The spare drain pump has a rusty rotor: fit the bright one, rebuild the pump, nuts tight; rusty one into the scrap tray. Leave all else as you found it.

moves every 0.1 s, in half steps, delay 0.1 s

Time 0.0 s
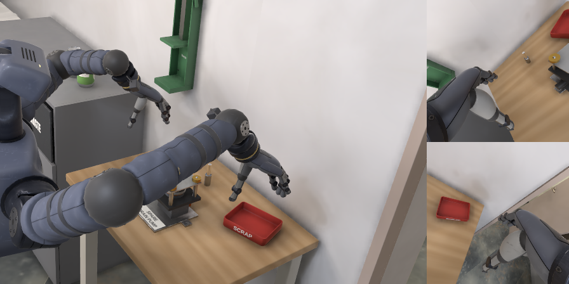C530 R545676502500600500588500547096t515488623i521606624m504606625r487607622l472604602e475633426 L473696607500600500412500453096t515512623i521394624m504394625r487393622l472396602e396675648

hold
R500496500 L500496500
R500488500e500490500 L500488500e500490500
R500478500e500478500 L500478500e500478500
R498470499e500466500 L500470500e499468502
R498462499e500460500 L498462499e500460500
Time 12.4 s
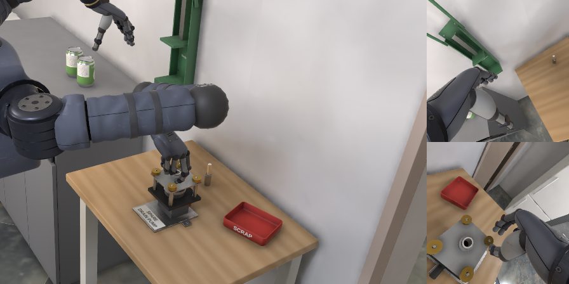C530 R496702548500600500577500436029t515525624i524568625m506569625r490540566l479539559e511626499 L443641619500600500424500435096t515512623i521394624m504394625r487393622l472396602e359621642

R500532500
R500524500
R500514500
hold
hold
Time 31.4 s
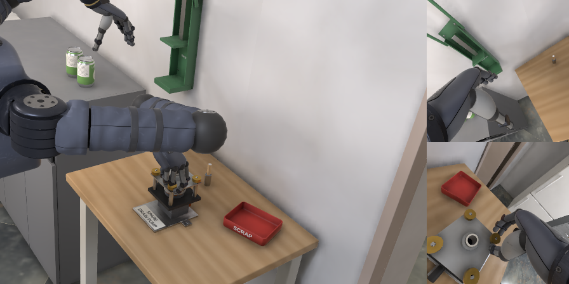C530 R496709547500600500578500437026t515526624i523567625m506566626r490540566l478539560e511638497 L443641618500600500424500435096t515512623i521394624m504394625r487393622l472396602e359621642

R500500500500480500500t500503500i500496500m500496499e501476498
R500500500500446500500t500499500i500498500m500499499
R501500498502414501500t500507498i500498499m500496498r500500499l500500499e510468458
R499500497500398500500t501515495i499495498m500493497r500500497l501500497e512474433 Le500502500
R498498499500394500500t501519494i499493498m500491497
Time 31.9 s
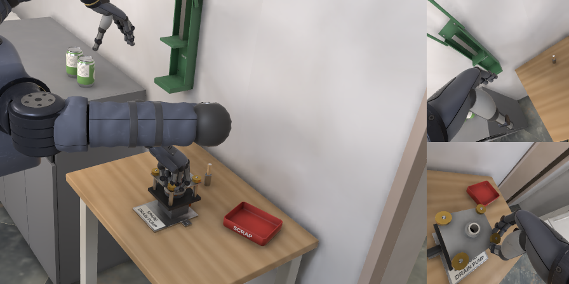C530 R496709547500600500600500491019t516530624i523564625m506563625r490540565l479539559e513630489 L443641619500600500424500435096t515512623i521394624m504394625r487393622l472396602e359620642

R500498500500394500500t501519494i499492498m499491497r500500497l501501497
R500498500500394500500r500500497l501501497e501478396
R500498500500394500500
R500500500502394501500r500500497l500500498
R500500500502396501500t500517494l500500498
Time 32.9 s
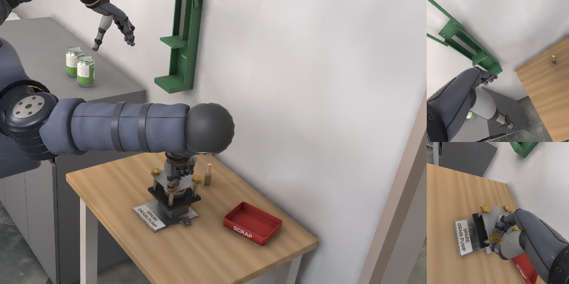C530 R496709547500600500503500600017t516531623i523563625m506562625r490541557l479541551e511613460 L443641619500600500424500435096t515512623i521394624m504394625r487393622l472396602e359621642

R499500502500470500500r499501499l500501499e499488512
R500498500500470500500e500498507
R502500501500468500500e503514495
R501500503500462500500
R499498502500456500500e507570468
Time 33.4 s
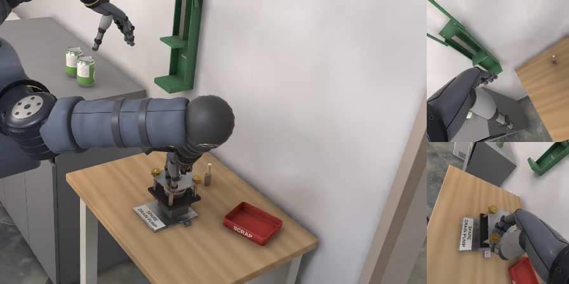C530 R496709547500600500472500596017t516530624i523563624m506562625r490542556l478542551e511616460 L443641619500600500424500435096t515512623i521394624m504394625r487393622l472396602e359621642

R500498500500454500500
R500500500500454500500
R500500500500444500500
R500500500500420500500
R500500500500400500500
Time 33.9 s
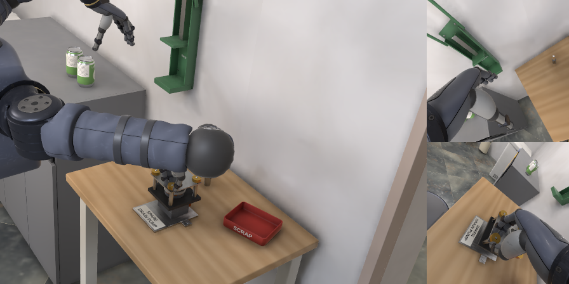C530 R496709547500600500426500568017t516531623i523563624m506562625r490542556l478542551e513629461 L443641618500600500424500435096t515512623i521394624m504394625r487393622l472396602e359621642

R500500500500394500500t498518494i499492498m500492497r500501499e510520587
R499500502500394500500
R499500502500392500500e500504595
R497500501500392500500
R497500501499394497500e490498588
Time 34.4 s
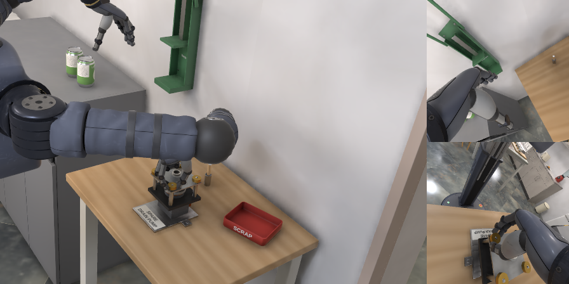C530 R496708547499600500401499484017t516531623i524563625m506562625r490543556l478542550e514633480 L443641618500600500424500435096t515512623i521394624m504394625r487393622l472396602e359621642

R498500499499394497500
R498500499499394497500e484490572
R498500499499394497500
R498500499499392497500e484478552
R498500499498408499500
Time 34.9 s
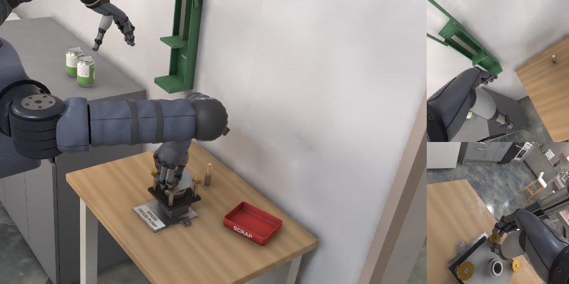C530 R496708547499600500470500405017t515531623i524563625m506562625r490543556l478542550e510630502 L443641619500600500424500435096t515512623i521394624m504394625r487393622l472396602e359621642

R498500499498444499500
R498500499501470498500
R498500499501478498500
R498500499501480498500
R498500499501480498500
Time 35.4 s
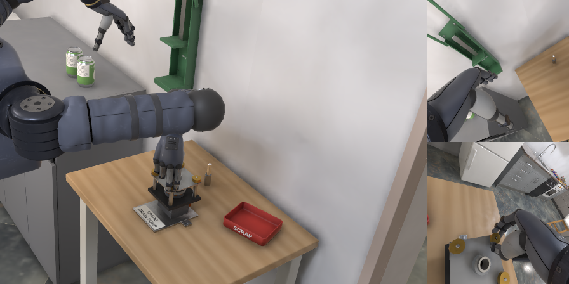C530 R496708547499600499504500400017t515531623i524563625m506562625r490543556l478542550e509628505 L443641619500600500424500435096t515512623i521394624m504394625r487393622l472396602e359621642

R498500499501480498500
R498500499501482498500
R498500499501482498500
R494502501500478500500e502516497
R492502502500478500500e509586472 Le500498500
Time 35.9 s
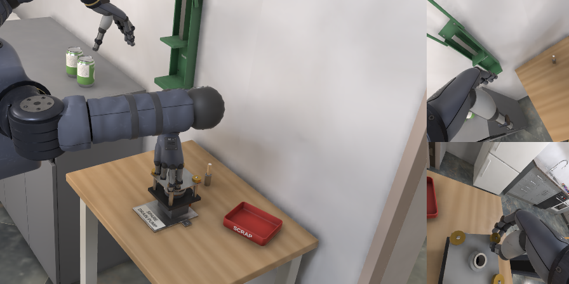C530 R496708547500600499520499402017t516531623i524563625m506562625r490543556l478542550e509628505 L443641619500600500424500435096t515512623i521394624m504394625r487393622l472396602e359621642

R495500497502486497500e510610458
R499500494t497515495i498489496
hold
hold
hold
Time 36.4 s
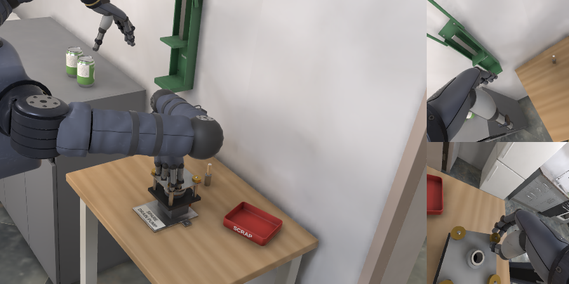C530 R496708547500600499528499404017t515531624i524563625m506562625r490543556l478542550e510643500 L443641619500600500424500435096t515512623i521394624m504394625r487393622l472396602e359621642

R501500498502510501500t499509498i499496499m500496499e501494498
R501500498502526501500t501500500i500500501m500499500e502482501
R499500497501560498500t500499500i500502500m500501500e502458508
R498500499501590498500t501498500i500503500m500503500e502446508
R502500501500604500500t500498500m500504500e505470489
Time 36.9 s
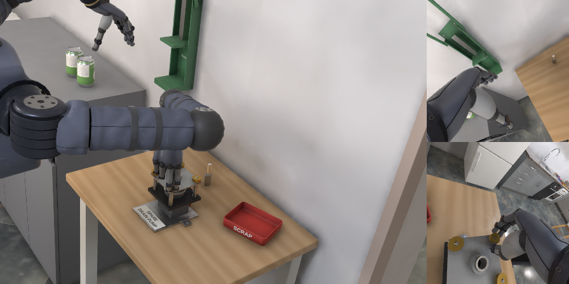C530 R496708547500600500487500401021t515528624i524565625m506563625r490543556l478542550e510636501 L443641619500600500424500435096t515512623i521394624m504394625r487393622l472396602e359621642

R506500499500606500500i500502500
R505500496500606500500e514514449
R502500497501606498500m500502500r500498502l500499502
R501500498501606498500t500499500r500499503l500499503
R500500500502606501500i500501500r500499503l501498506
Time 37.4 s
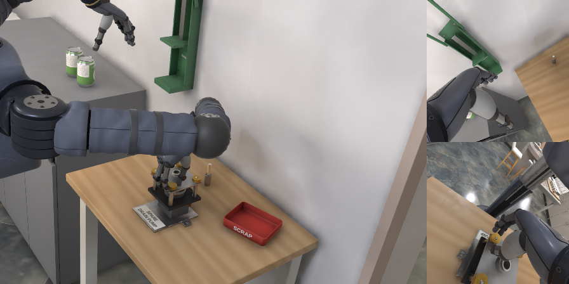C530 R496708547500600500409500458026t515527624i524567625m506568625r490541557l478541552e513638487 L443641618500600500424500435096t515512623i521394624m504394625r487393622l472396602e359621642

R500500500502606501500r500499506e506506410
R501502498500606500500l500500503
R501500498501606498500t500499500r500500504l500500503e497490403
R499500497503604499500r500500502
R498498499503596499500r500500502
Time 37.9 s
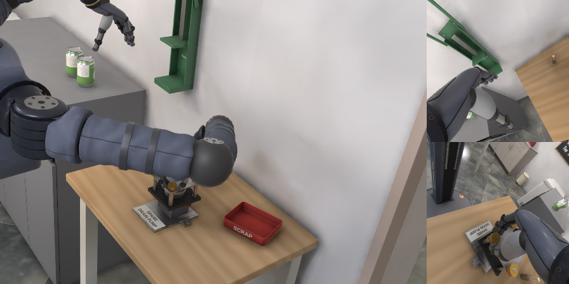C530 R497709547500600499416500554027t515526624i524568625m506568625r490541564l478540558e514638463 L443641619500600500424500435096t515512623i521394624m504394625r487393622l472396602e359621642

R498498499501590498500r500500502e487480435
R498500499500580500500l501500501
R497500501502566501500r500500501
R499500502502558501500e494480481
R500500500500556500500
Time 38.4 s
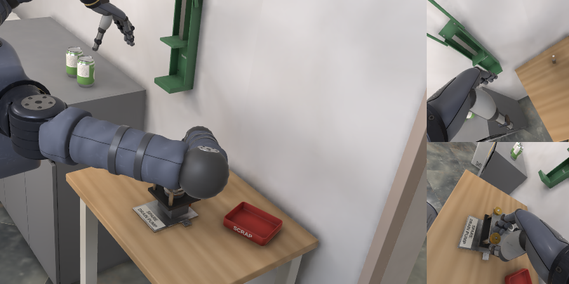C530 R496709547500600500466500594028t515525624i524568625m506568625r490541566l479540559e511634452 L443641619500600500424500435096t515512623i521394624m504394625r487393622l472396602e359621642

R498500499500556500500e497488493
R497500501500556500500
R499498502500558500500
R500500500500564500500
R503500499500576500500
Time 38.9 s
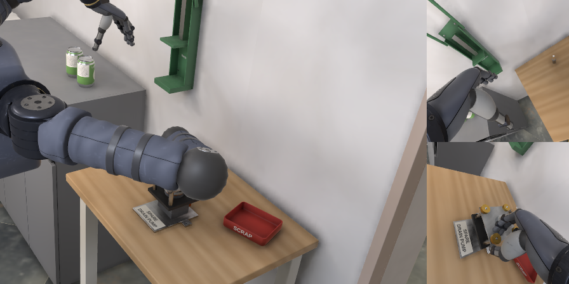C530 R496709547500600499525501597028t515525624i524568625m506568625r490540566l479540559e511635450 L443641619500600500424500435096t515512623i521394624m504394625r487393622l472396602e359621642

R502500501500588500500e511528544
R501500503500598500500
R501498503498604499500
R501500503498606499500e511534607
R499502502498606499500
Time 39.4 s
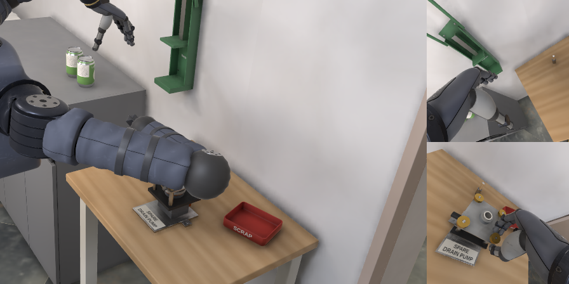C530 R496708547499600500588501548028t515525624i524568625m506568625r490540566l479540559e513642463 L443641619500600500424500435096t515512623i521394624m504394625r487393622l472396602e359621642

R500502500498606499500e498524605
R498502499497606501500e496490604
R498500499497606501500e493458602
R499498502497602501500e490444588
R500496500497566501500e491458555
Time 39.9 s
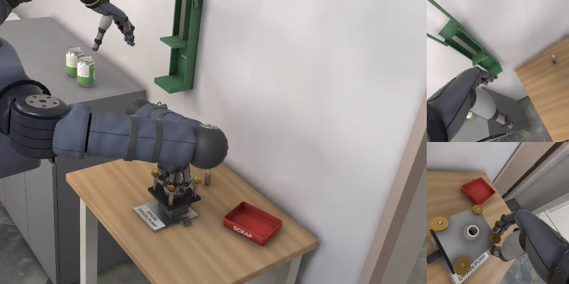C530 R496709547500600501588500453028t515525624i524568625m506568625r490540566l479540559e513643490 L443641619500600500424500435096t515512623i521394624m504394625r487393622l472396602e359621642

R500498500497526501500
hold
hold
R500500500500496500500t500502500i500498500m500497500
R500500500500494500500t500504500i500497500m500495500e501486498
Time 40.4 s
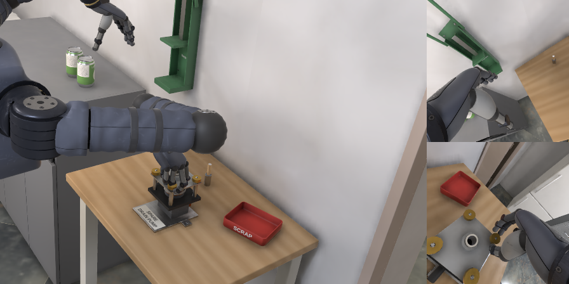C530 R496708547500600500577500436027t515526624i524567625m506567625r490540566l479540559e511638497 L443641618500600500424500435096t515512623i521394624m504394625r487393622l472396602e359621642

R500500500500490500500m500495500e501474503
R500500500500480500500t500503501i500497501m500496500e502476497
R498500499500448500500t500498501i500497501m500499500
R500498500502414501500t500501500i499501500e508466460
R500498500502396501500t501508497i499498498m500495498r500500499l500500499e512472433
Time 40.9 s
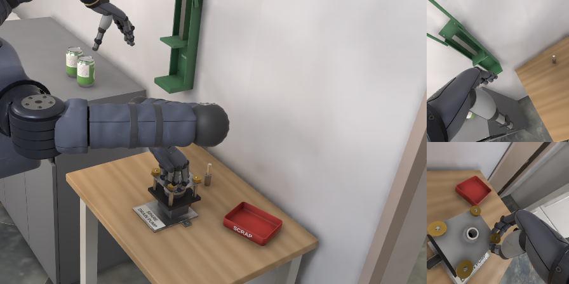C530 R496708547500600500593500462021t515528625i524564626m506564626r490540566l479540559e512633495 L443641619500600500424500435096t515512623i521394624m504394625r487393622l472396602e359621642

R498498499500394500500t502517494i499494497m500491496r500500497l500500497
R499500497500394500500t501521493i499491497m500489495
R501500498500394500500t500519494r500500497e501476396
R500498500500394500500r500500497l501501498
R500498500502396501500t499519494l501501498
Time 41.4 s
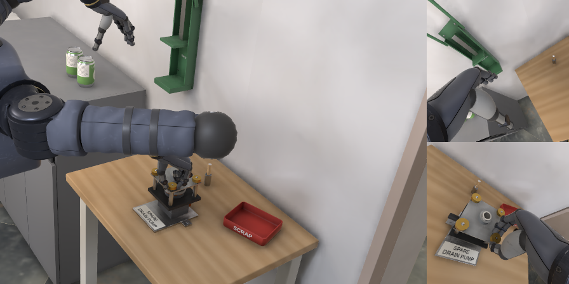C530 R496708547500600499581501558017t517531624i524562624m507563625r490540562l479540557e514626473 L443641619500600500424500435096t515512623i521394624m504394625r487393622l472396602e359621642

R501498498502396501500m499489496r500500497l501501498
R498500499502400501500i499493498l500500498e486458461
R500500500502426501500t499518494r500501497l500500498
R502498501502454501500
R502498501502466501500t500515495i499494499m500490496r500501498l500501498
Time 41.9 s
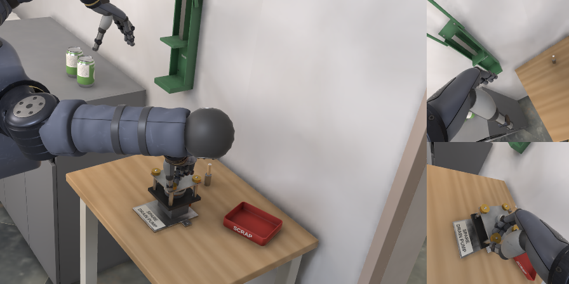C530 R496708547500600500508500600017t516531624i524562624m506563625r490541558l479541553e511615459 L443641619500600500424500435096t515512623i521394624m504394625r487393622l472396602e359621642

R502498501500470500500t499512496i499496499m500492496r500501498e497476518
R502500501500470500500m500492497e500494507
R502500501500470500500r499501499e501502506
R502498501501468498500r499501499l500500499e502514497
R502500501501462498500t499515496m500492497
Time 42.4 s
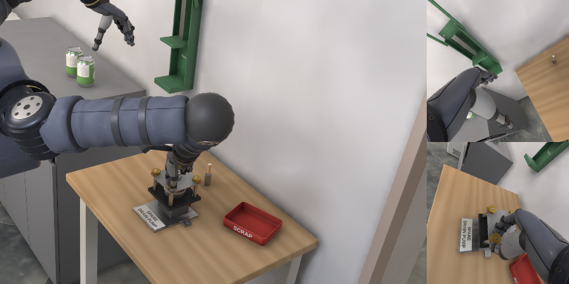C530 R496708547500600500482500598018t516530624i523562625m506563625r490542556l478542551e511611462 L443641618500600500424500435096t515512623i521394624m504394625r487393622l472396602e359621642

R502500501500458500500t499517495i499495498m500491496
R502498501500456500500t499520494i499494498m499490496r500501500
R502500501500456500500
R502500501500446500500e506532512
R502500501500424500500
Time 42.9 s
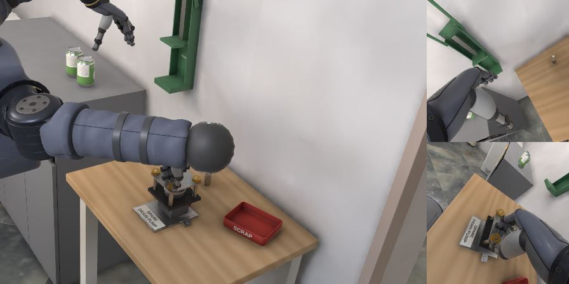C530 R496708547500600500445500584017t516530624i523562624m506563625r490543556l478542551e512624458 L443641618500600500424500435096t515512623i521394624m504394625r487393622l472396602e359621642

R502500501500406500500e512530564
R501500503500396500500
R501500503498392499500e506514589
R499500502498392499500t498518494i499493498m500489495
R499500502498392499500e495504596
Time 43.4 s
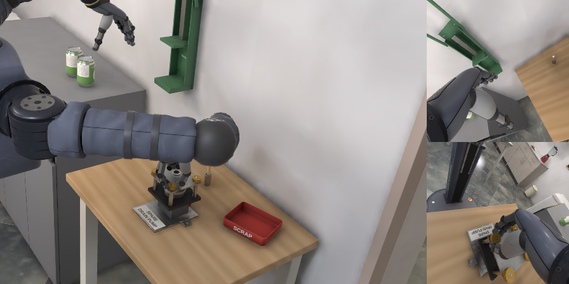C530 R497708547500600501400500498017t516531624i523563624m506563625r490543556l478542551e514631479 L443641618500600500424500435096t515512623i521394624m504394625r487393622l472396602e359620642

R499500502498392499500
R499500502498392499500e485494585
R497500501498392499500
R497500501497392498500e482486565
R497500501497392498500t497518494
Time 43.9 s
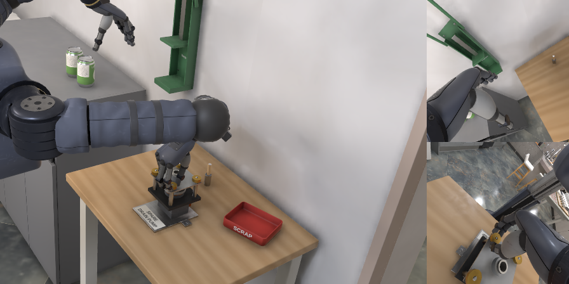C530 R497708547499600501448500415017t516530624i523562624m506563625r490543556l478542551e511629500 L443641619500600500424500435096t515512623i521394624m504394625r487393622l472396602e359621642

R497500501498404499500e487484537
R497500501498438499500
R498500499499466497500
R498500499499478497500
R497500498498482499500
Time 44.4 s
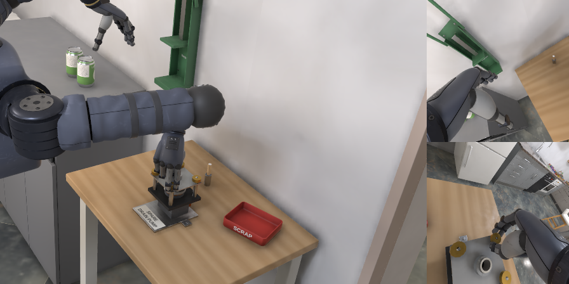C530 R497708547500600500497500400017t515530624i523562624m506563625r490543556l478542551e509627505 L443641619500600500424500435096t515512623i521394624m504394625r487393622l472396602e359621642

R497500498498482499500
R498500499500482500500
R497500498501482498500
R497500498499482497500
R498500499498482499500
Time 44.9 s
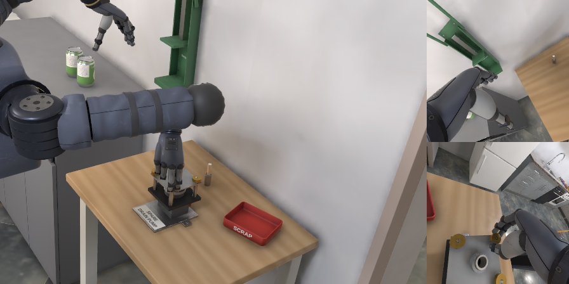C530 R497708547500600501513501401017t515530624i523562624m506563625r490543556l478542551e509626505 L443641619500600500424500435096t515512623i521394624m504394625r487393622l472396602e359621642

R492502502499480502500t496518494e503520495
R486502503500478500500e511588474 Le500500500
R492500497499486497500e510622461
R499500494e503576475
R501500498501500496500t501515495i498490497m500491497e501524488
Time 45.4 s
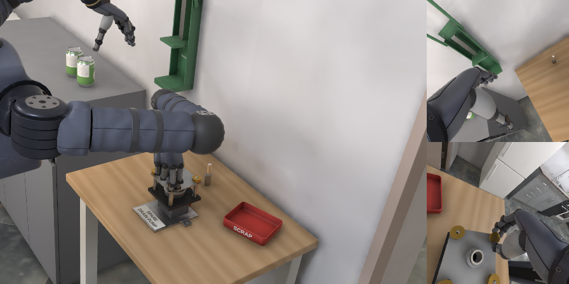C530 R496708547499600500528500404016t511532624i524563625m506561624r490543556l478542551e510643500 L443641618500600500424500435096t515512623i521394624m504394625r487393622l472396602e359621642

hold
Rt502511497i499493498m500494498
R501500498500504500500t501506498i499496499m500496498
R503498499500512500500t500501500i500499500m500499500e501490503
R503498499500534500500t500499500i500501500m500501500e500472510
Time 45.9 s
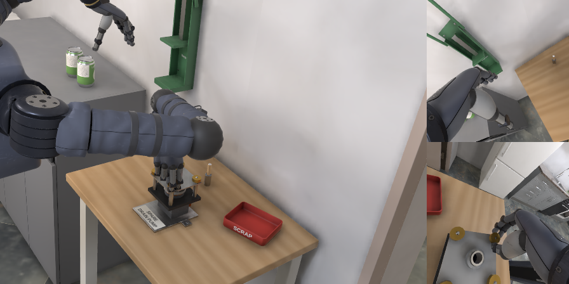C530 R496708547500600500524500403017t511530624i524563625m506561625r490543556l478542551e510642500 L443641619500600500424500435096t515512623i521394624m504394625r487393622l472396602e359621642

R502500501500568500500t500499500i500503500m500503500e502450508
R502500501500592500500t501498500i500504500m500504500e502448504
R503498499500602500500i500504500
R503498499500604500500t501499500i500502500m500502500e511508464
R502500497502604501500t502498500i500499500m500502500r500498503l500499503
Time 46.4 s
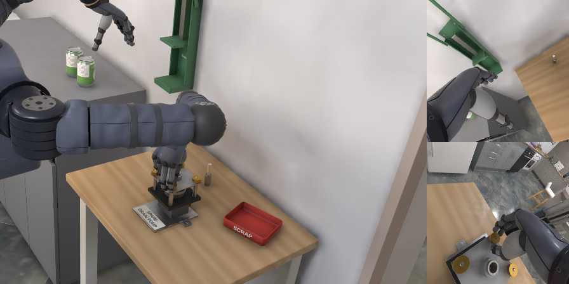C530 R496708548500600500446500416025t511528624i524568625m506566625r490543556l478542551e511636498 L443641619500600500424500435096t515512623i521394624m504394625r487393622l472396602e359621642

R501500498502604501500t503498500i500499500m500502500r500499503
R499500497500604500500i500500501r500498506l501498506
R500500500500602500500r500500504l501499503e509506416
R500500500502602501500t501499500i500501500r500499503
R501500498502604501500r500500502l500500502e501496403
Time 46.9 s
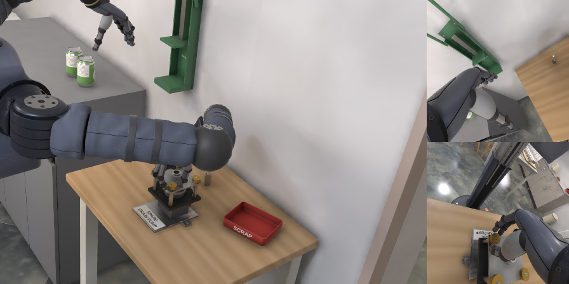C530 R496708548500600500400500499027t514526624i524568626m506568625r490541562l478539556e514639477 L443641619500600500424500435096t515512623i521394624m504394625r487393622l472396602e359621642

R499500497500604500500r500500502l500500503
R499498497501602498500r500500502l500500502
R498498499501598498500r500500502l501500502e487484420
R498500499503592499500
R497500501503578499500r500499501e490474454
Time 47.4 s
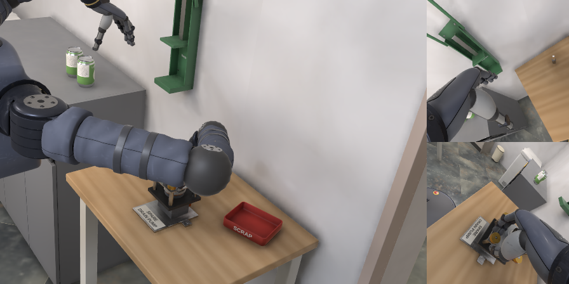C530 R497708547500600499434501575028t514525624i524568625m506568625r490541565l479539559e513636458 L443641618500600500424500435096t515512623i521394624m504394625r487393622l472396602e359621642

R497500501500564500500r500499501
R499498502500560500500
R500500500500558500500e496482488
R498500499502556501500
R498498499500556500500
